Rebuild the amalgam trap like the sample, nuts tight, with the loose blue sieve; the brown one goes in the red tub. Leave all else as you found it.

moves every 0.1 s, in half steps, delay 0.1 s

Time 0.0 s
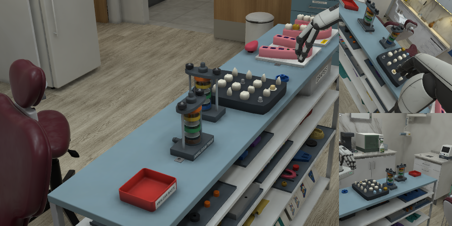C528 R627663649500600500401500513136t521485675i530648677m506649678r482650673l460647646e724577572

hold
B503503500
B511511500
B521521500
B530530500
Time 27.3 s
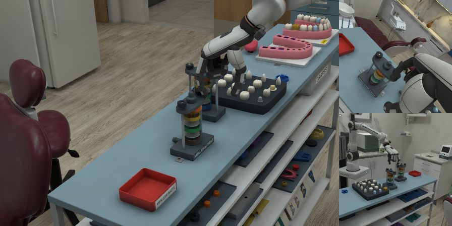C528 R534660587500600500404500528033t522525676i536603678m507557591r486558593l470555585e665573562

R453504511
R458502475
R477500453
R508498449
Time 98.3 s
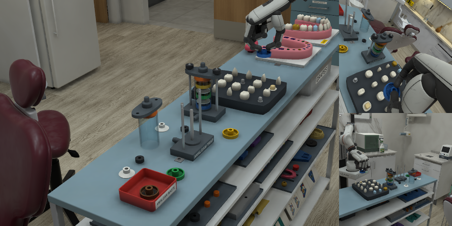C528 R576662664501600495400501503003t524548655i526581657m509564589r486561580l469559572e657578585

R439480418
R437482416500496502500
R439482418
R439480418500496502500
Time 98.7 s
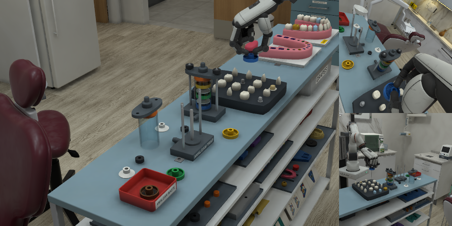C528 R560658644501600495400501500003t524548655i526581657m509564589r486561580l468559572e658575575

R439482418
R439482418500496502500
R439482418
R437480418500496502500
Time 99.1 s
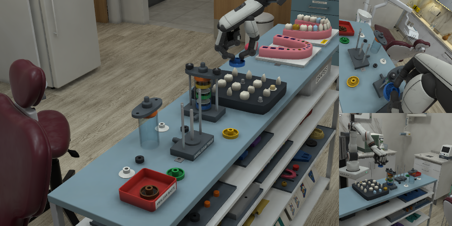C528 R548654628501600495400501497003t524548655i526581657m509564589r486561580l468559572e658575571

R438480420
R438482420498496502500
R439482418498496502500
R438484420500496502500
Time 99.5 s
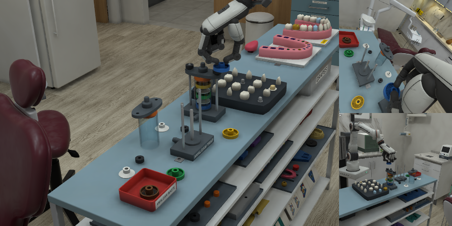C528 R532650607502600495400502494003t524548655i526581657m509564589r486561580l468559572e654575569

R438482420
R439482418500498502500
R439488418500496502500
R442508423
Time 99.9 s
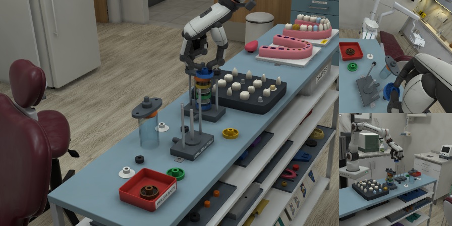C528 R520647592502600496400502492003t524548655i526581657m509564589r486561580l469559572e650576568

R450534433498496502500
R468564457
R487582483
R500574498
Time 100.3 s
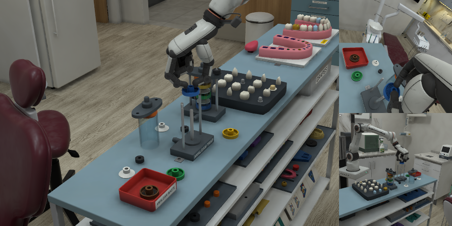C528 R510659579503600495401502490003t524548655i526581657m509564589r486561580l468559572e641579568

R504552501
R505528503
hold
hold
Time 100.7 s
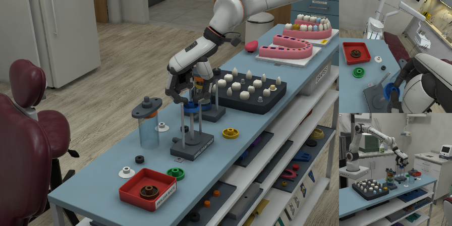C528 R511667579502600495401501490003t524548655i526581657m509564589r486561580l468559572e640579568

R502498502
hold
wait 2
R504498503
hold
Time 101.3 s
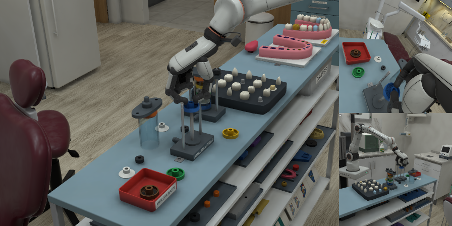C528 R511667579502600495401501490003t524548655i526581657m509564589r486561580l468559572e640579568

hold
hold
R504504501
R504512501
R504520501
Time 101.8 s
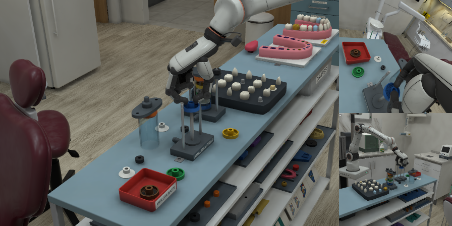C528 R511668579501600495401501490003t524548655i526581657m509564589r486561580l468559572e640579568

R504526501
R502540500t501506497i501495498
R502554500t501504498i501497499m500500501
R502562500m500499502r500500502l501499502
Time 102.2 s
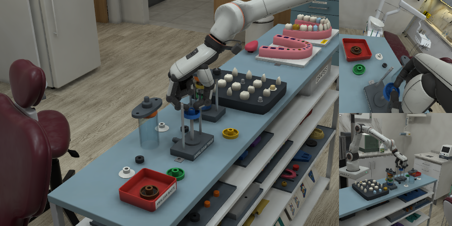C528 R511675579502600495401501490003t524548655i526581657m509564589r486561580l468559572e637580569

R502564500m500499503
R504558499t500505498i500496498
R504552499t500506497m500500501l501500500
R502534500i501495497m500501498r500500499
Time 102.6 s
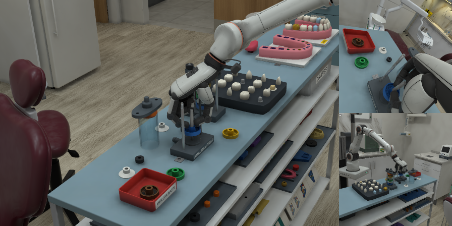C528 R511689579502600495401501490002t524548655i526581657m509563592r486560582l469558574e633582570

R502520500t501506497r500501498l500501499
Ri501494497
Rt501507497m500500499l500501499
R502500500
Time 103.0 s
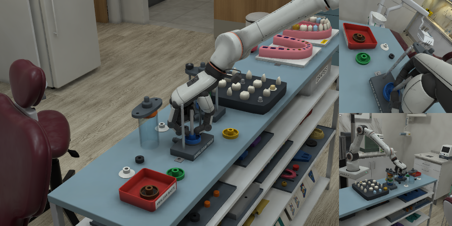C528 R511693579502600495401501490003t524548655i526581657m509564590r486561580l469559573e632582570

Rm500500499
Rt501505498i501496499
Rt500502499i500498499
R502498500t500499500i500501500m500500501
Rt500498500i500502500
R502496500t500497500i500503500
R502476500t500496500i499506500m500499503r500499502l500499502
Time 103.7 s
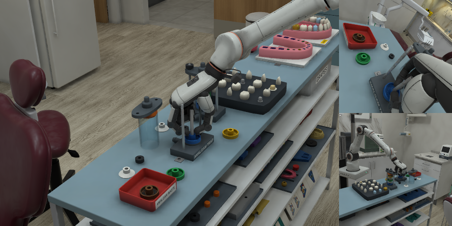C528 R511693579502600495401501490004t524547655i526582657m509564590r486561580l469560573e632582570

R502450500t500496500i499507500m500499508r500497505l501497504
R502424500t500498500m500498510r500495507l501497508
R502408500m500499510r500498508l501499505
R502398500500500500500m500499507r500499506l500500504
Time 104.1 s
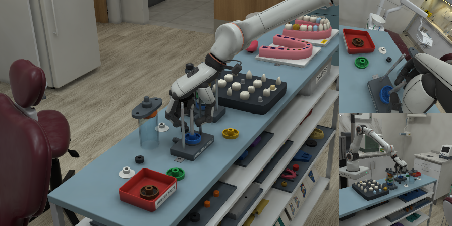C528 R511681579501600495401501490011t524543655i525589657m509562599r486557586l469557579e637580569

R500398498m500500503r500501505l500500502
R487400491m499500503r500500503l500500502
R471412482r500500503l501500502
R447442467l501500502
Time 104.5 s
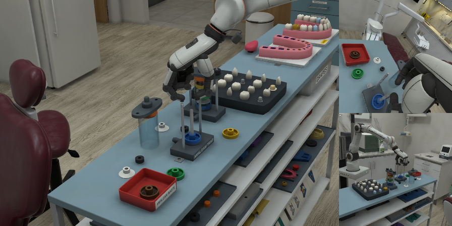C528 R510662579501600495400500490011t524543655i525590657m509561604r486557592l469557582e641579567

R430476453
R419506447l500499501
R417520447l500499501
R419526447
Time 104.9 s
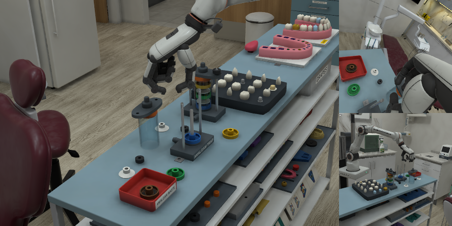C528 R495655569502600495401502490011t524543655i525590657m508561605r486557594l470556583e629584567

R421528447
R421530447
R420536449
R429550455
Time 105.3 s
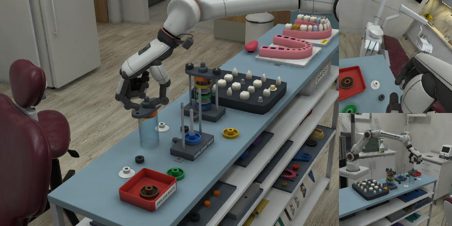C528 R475662556503600495401502490011t524543655i525590657m508561605r486557594l469556584e607599563

R440568462
R460584474
R478596485
R493596495
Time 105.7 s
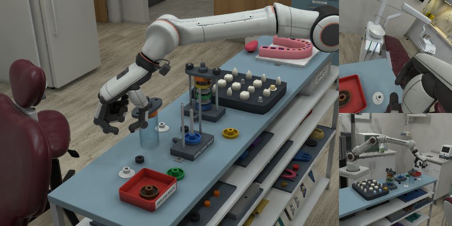C528 R464675549503600495401502490011t524543655i525590657m508561605r486557594l469556584e599609561

R498594500
R502576502
R504552503
R504524503
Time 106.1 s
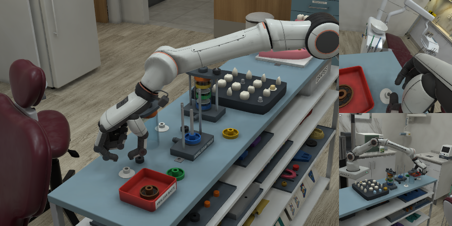C528 R463696548502600495401501490011t524543655i525590657m508561605r486557594l469556584e596613560

hold
hold
hold
R508508502
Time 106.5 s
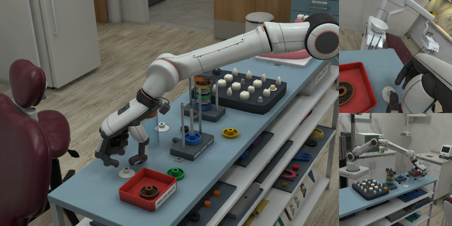C528 R463698548501600495401501490011t524543655i525590657m508561605r486557594l469556584e596613560

R512516502
R507518504
R504514503
hold
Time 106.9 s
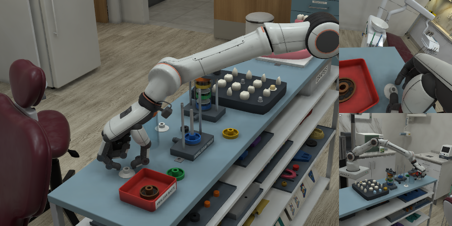C528 R464701549501600495401501490011t524543655i525590657m508561605r486557594l469556584e596612561

R502502500
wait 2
Rt500503500i500497500
Rt500505500i500494500
hold
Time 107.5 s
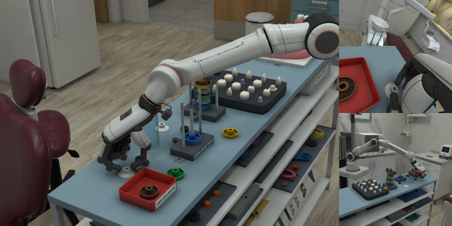C528 R464702548501600495401501490008t524546655i525588657m508561605r486557594l469556584e596613560

Rt501503500i501494500
Rt500502500i501494499
Rt500498500i500497499
Rt500500499i500498498m500501499r500500499
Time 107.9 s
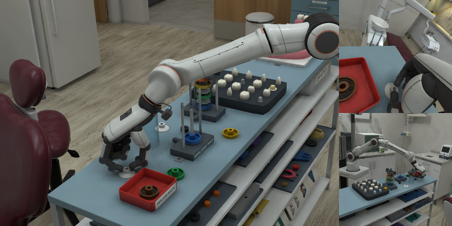C528 R464702548501600495401501490003t524548655i526583658m508561605r486557594l469556584e596613561

Rt501503497i501496497m500500496r500500496l501500497
R504494501t501506497i501495497m500500495l501501496
R504472501m500500495r500500496
R502446500t500505499i500496499m500500495r500500496l501501496
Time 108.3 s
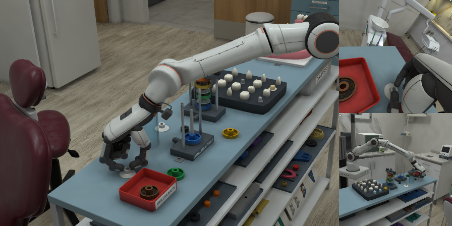C528 R464701548501600495401501490002t525548653i526582655m509562601r486557590l470556581e596612561

R502418502t501506499i501495499m500500496r500500496
R502398502t501506498m500500496r500501496l501501497
R502388500t501506498i501494498m500500496r500501496l500501497
R505392503t501507497i501493497m500500496r499501496l500501497
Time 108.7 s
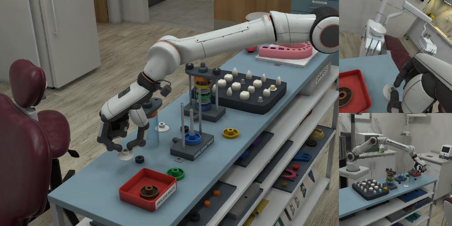C528 R464683549501600495400500490001t525549654i526581657m509562595r486557585l470557577e599609561

R524402515m500500496r499501496l500501497
R545418529m500501497l500501497
R569440544
R585460554m500502498r500502498
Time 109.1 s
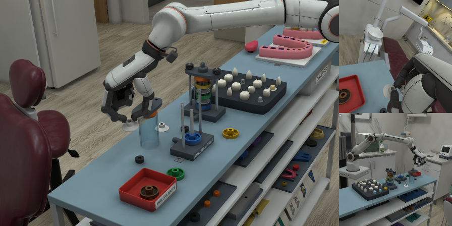C528 R473662554500600495400500490001t525549654i526581657m509563591r486558581l469559573e608598563

R592470559
R592472559
R590472559r499502499
R590472559
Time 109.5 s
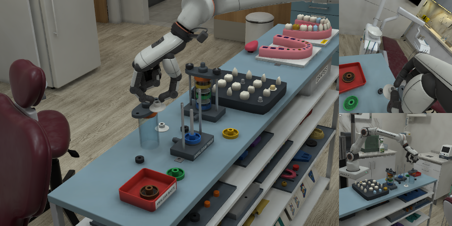C528 R490657565500600495400499490002t525549654i526581657m509564589r486560580l469559572e622587565

R592474559
R587488556
R563528541
R533570521
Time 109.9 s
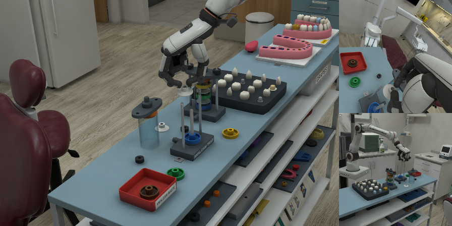C528 R508653578499600495400499490002t525549654i526581657m509564589r485561579l469559572e640579567

R515578509
R505556503t501506498
R504526501t501507498
Rt501505498i501495498
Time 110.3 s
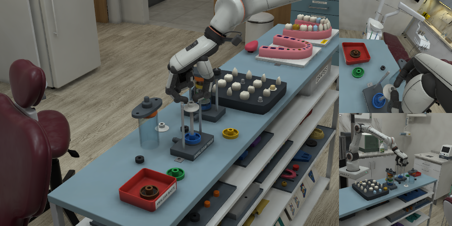C528 R511667579501600494401501490002t525549654i526581657m509564589r485561579l469559572e640579568

R502498500t501506498
Rt500504498i500496498
Rt500503498i500497498m500499502r500500501l500500501
Rm500499503r500499502l501499502
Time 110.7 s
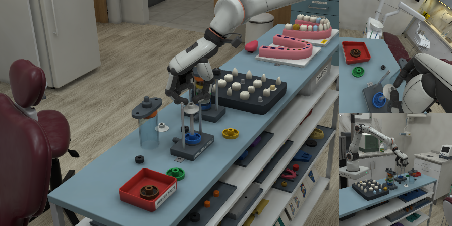C528 R511668579501600495400501490002t524549655i526581657m509564589r485561580l469559573e640579568

Rm500499503r500499503
R504496499t501503499m500500502l501499502
hold
hold
